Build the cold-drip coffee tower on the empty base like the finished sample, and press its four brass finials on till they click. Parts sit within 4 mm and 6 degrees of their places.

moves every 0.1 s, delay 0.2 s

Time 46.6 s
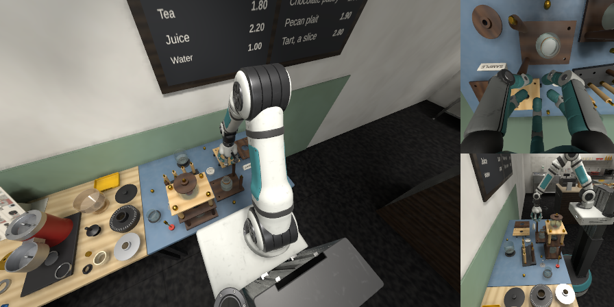C552 R497687384498600499412499548037t500473647i525492646m515521647r484522647l475492647e518545325 E475552

R456495487499484505500
R458496488500483505500
R459497488500483505500
R459497489500484505500
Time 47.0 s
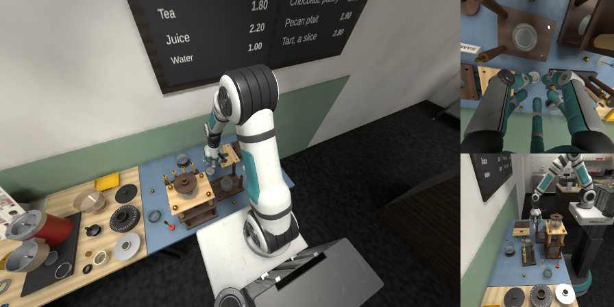C552 R477685378493600496404495526037t500473647i525492646m515521647r484522647l475492647e512544322 E475552

R459497489500484505500
R459498488500483505500
R459498488501483505500
R458498488501484505500
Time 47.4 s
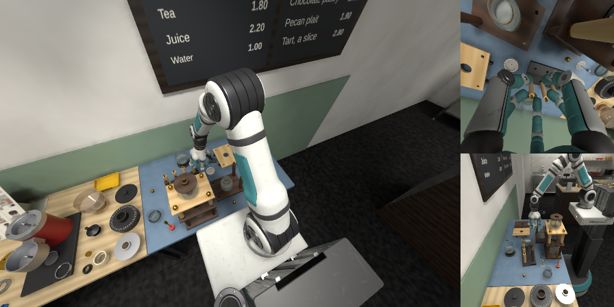C552 R458684373488599494401488501037t500473647i525492646m515521647r484522647l475492647e505546320 E475552

R456499487501484505500
R454501487501485505500
R455503488501486505500
R462506490501489504500
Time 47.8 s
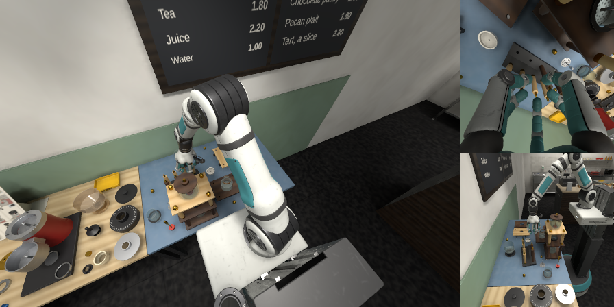C552 R438684368483598492405482476037t500473647i525492646m515521647r484522647l475492647e497549320 E475552

R472508492501492503500
R485510495501495502500
R495511497500498502500
R500507499
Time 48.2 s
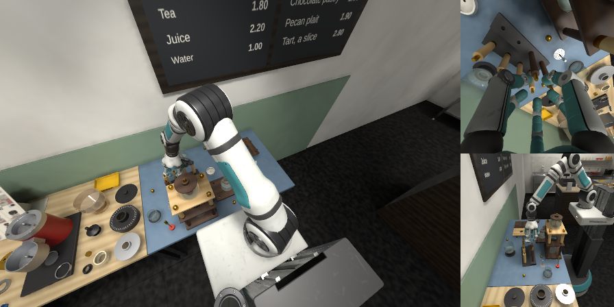C552 R423687364481598491410479462037t500473647i525492646m515521647r484522647l475492647e489554320 E475552

hold
hold
hold
hold
R501508499
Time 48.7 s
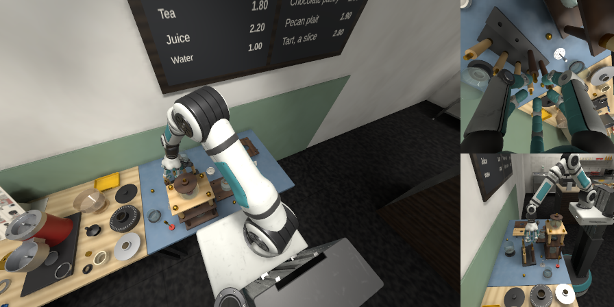C552 R422690364479597490411477461037t500473647i525492646m515521647r484522647l475492647e487556321 E475552

R502517499
R502523500
R502523500
R502522500
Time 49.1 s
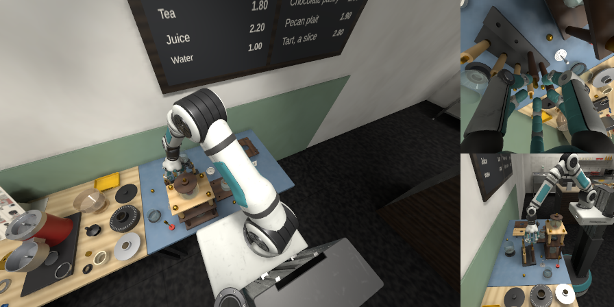C552 R422695364479597490411477461037t500473647i525492646m515521647r484522647l475492647e486558322 E475552

R501518499
R501509499
hold
hold
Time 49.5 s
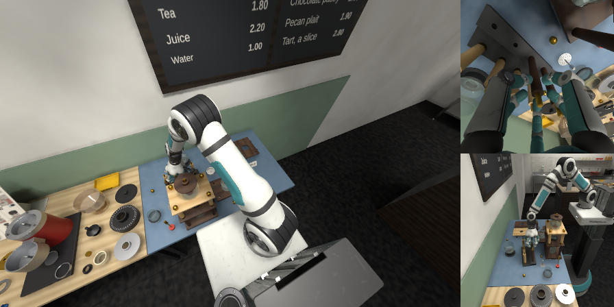C552 R422704363480597490411477461037t500473647i525492646m515521647r484522647l475492647e483563326 E475552

R502499500
Rt500502500i499500500m499498500r501499500l502501500
R501499500t500505500i496501500m497495500r503496500l505502500
Rt500508500i492502500m495493500r505493500l508503500
Rt500510500i490503500m497496500r507491500l510503500
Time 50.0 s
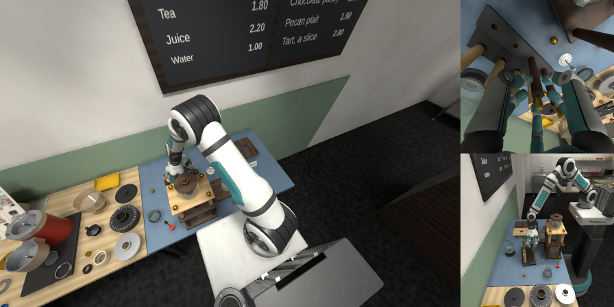C552 R422705364479597490411477461037t500473647i525492646m515521647r484521647l475492647e482564326 E475552

Rt500505500i496502500m496495500r503495500l505502500
Rt500505500i495502500m497496500r503496500l505502500
Rt500504498i495502497m496495497r504494496l506502497
Rt500512493i484505490m490487490r511485489l516505490
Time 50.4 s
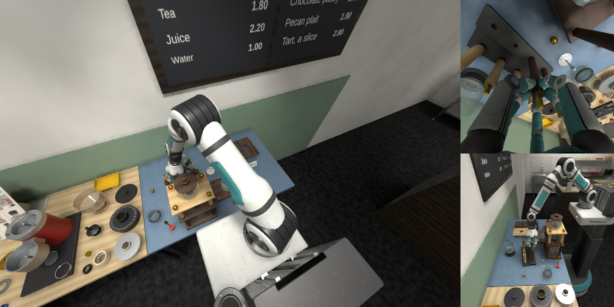C552 R422704364479597490411477461021t500482647i517494647m512516647r489515648l483495647e482564326 E475552

R501498499t500516489i478507485m486481484r515480483l522507484
R501490499t500513492i483505489m489485488r511484488l517505488
R502481500r512484488l517505489
R506474501i483506489m488485489
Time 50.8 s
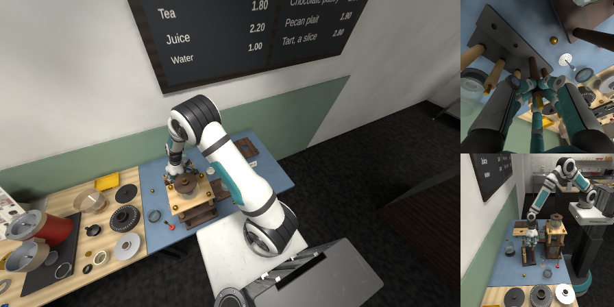C552 R422704364479597490411477461017t500484646i515495646m510514646r490513646l485495646e482564326 E475552

R513470501t500514492i482506488m487485488r512483487l519506488
R524465503t500515491i479507486m486482486r514481485l521507486
R534462506t500517489i477508484m484480484r515479483l524507484
R541462507t500518489i476508484m484479483r516478482l525508483
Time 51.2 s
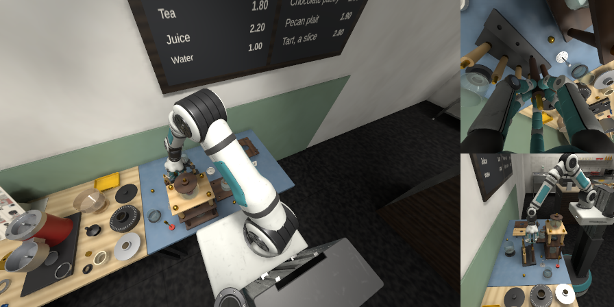C552 R425695364479597491411477461016t500484646i515495645m510513646r490513646l485495646e487557323 E475552

R544464507
R546467506i476508483
R548469504500499499500
R550473501
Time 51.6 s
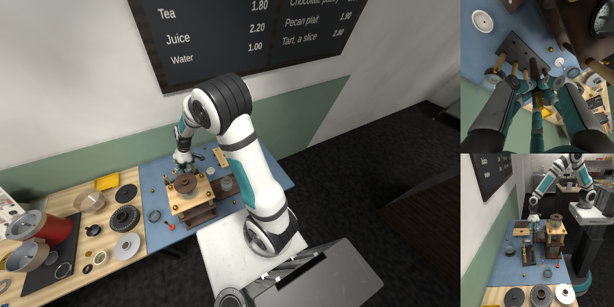C552 R438680367479597491411477461016t500484646i515495645m510513646r490513646l485495646e501546317 E475552

R552477498
R553483493
R554489489
R554497484
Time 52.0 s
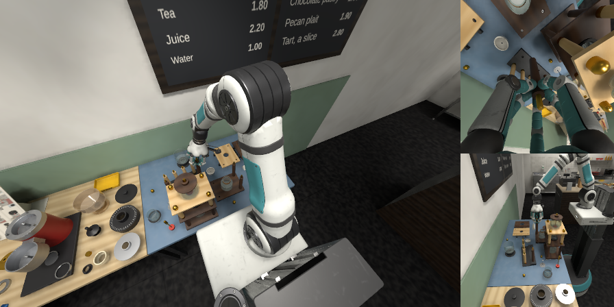C552 R462667368479597491411477460016t500484646i515495645m510513646r490513646l486495646e514538309 E475552

R551503480
R544509479
R535514480
R521520482500499500500
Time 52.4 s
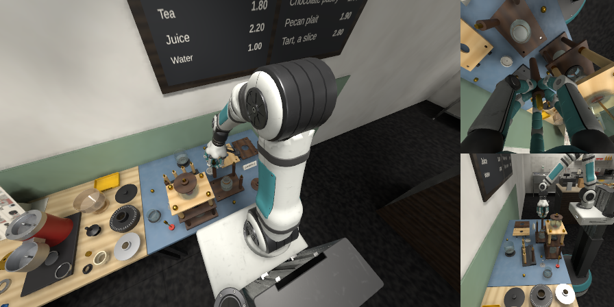C552 R484665362479597491411477460016t500484646i515495645m510513646r490513646l486495646e524533299 E475552

R509525484t500516491i479507487m485483486r514481485l522506486
R495532485t500514492i481506489m486485488r513483487l519505488
R485538487t500513492i482506489m487485488
R481542489
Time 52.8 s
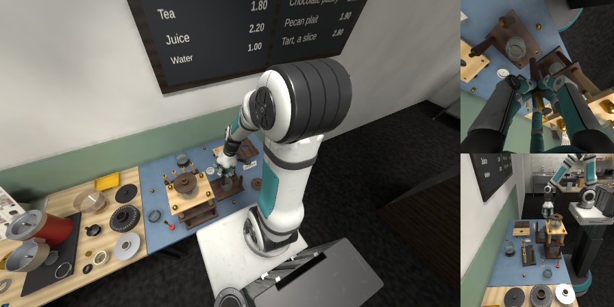C552 R494674354479597490412477460016t500484646i515495645m510513646r490513646l485495646e526533299 E475552

R482542490t500516490i479507486m485483486r514481485l521506486
R489534493500500500500t500518489i477507484m484481484r516479483l523507484
R496524496i476508483m483480483r516479482l525507483
R500511498
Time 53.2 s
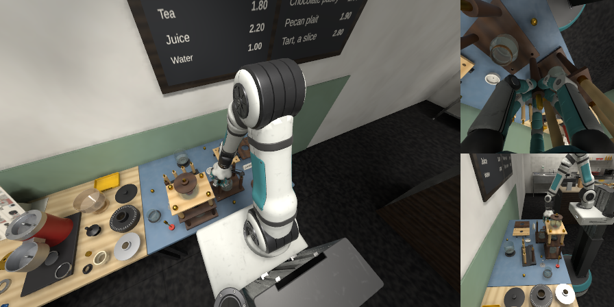C552 R486692349480597490411477460016t500484646i515495646m510513646r490513646l485495646e517539314 E475552

R501502499
Rt500516490i479506486m485483485r515481484l522506485
Rt500513493i483505490m488486490r512485489l517505490
R501500500
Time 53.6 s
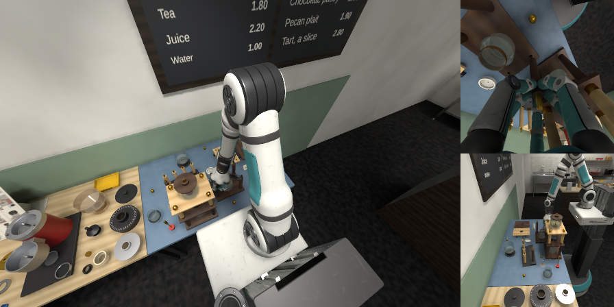C552 R485698348480597490411477459016t500484646i515495645m510513646r490513646l486495646e514543319 E475552

R501501500501500498500l517505489
R501501500502500496500m488486489
hold
hold
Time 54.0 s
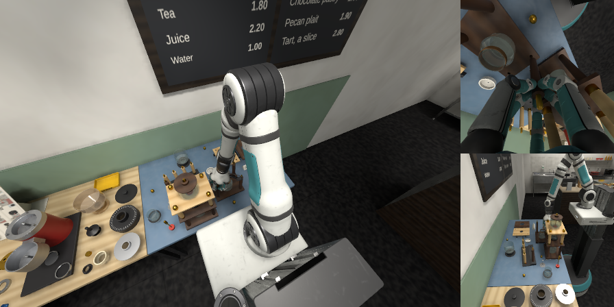C552 R485699348481598491411479459016t500484646i515494646m510513646r490513646l485495646e513543320 E475552

hold
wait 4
R502500499
R502502499
R502504499
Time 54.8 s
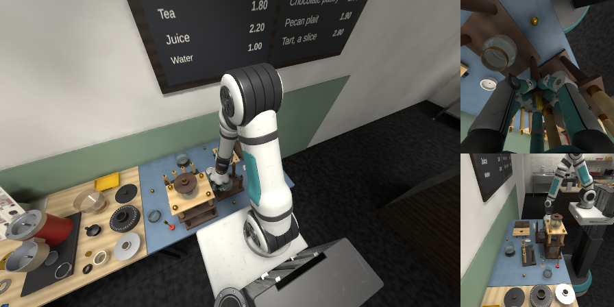C552 R485699348483598492411481459016t500484646i515494646m510513646r490513646l485495646e512543319 E475552

R502505499
R501505500
R501504500
R502504499
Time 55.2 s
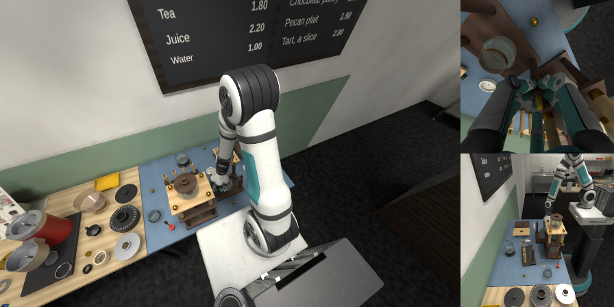C552 R485701348483598492411481459016t500484646i515494646m510513646r490513646l485495646e512544321 E475552

R502505499
R501505499
R501505499
R501504499
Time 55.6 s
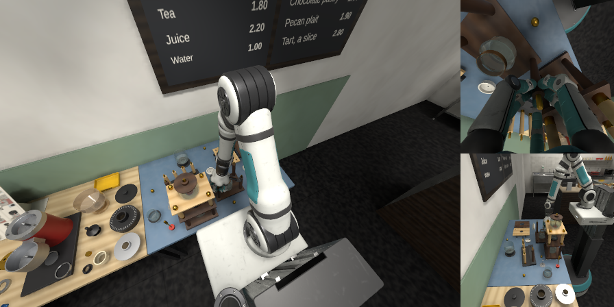C552 R485704348483598492411481459016t500484646i515494646m510513646r490513646l485495646e511545323 E475552

R501499499t500514491i482505488m487485488r513484487l518505488
Rt500515491i480505488m486484487r514483486l520505488
hold
hold
